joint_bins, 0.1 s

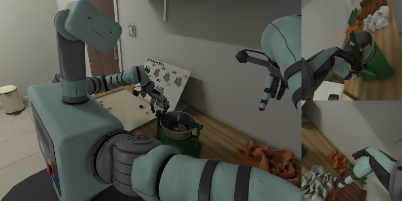R joints 80 99 -32 111 130 -109 74, 441 -346 397, 0 0 -100, 100 0 0, 81, tips 13 -10 103, 18 89 104, 3 89 105. L joints 63 46 -40 129 94 -104 69, 413 53 177, -1 0 -100, -68 73 1, 33, tips 13 -16 104, 17 -62 105, 4 -62 105. Torso joints 231. Base. Camera -69 -441 629, 57 65 -50, 75 -66 0

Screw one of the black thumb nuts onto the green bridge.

128 128 128 128 128 128 128 255 128 128 128 128 128 128 128 128 128 143 127 110 132 129 105 189 104 128 128 128 128 128 128 128 128 128 128 128 128 128
